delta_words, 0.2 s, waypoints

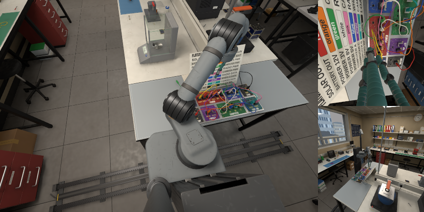R 380 641 580, 5 100 -3, 81 -6 -58, 27. Base. Camera 1709, 0 89 46, 100 0 0

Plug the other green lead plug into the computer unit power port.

R left 36 down 8 away 9 tipaway 7 cw 1 tipleft 11
